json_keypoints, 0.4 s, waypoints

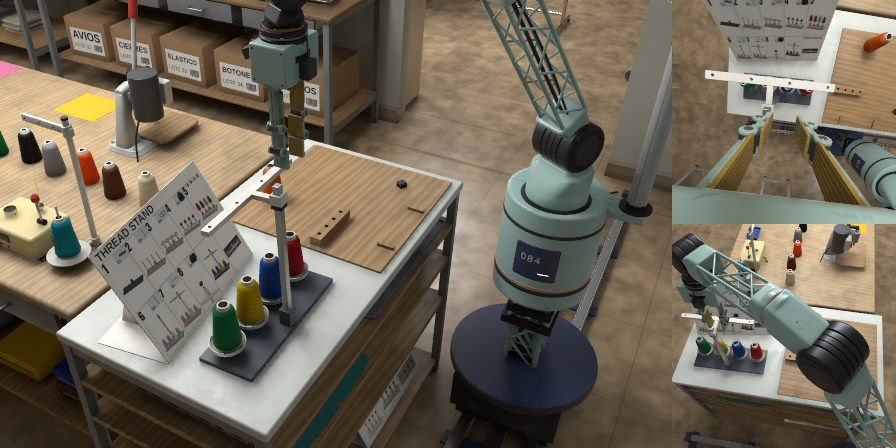R 750 -427 454, 1 0 -100, -100 0 -1, 46. Camera 1783 256 1155, -71 -40 -58, -48 88 0
{"arm": {"points": [749.0, -427.4, 574.3, 782.7, -427.4, 454.6, 717.2, -427.1, 454.0]}}

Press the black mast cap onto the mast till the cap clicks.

{"arm": {"points": [620.2, -432.5, 506.4, 653.4, -433.5, 386.6, 588.2, -426.8, 386.4]}}
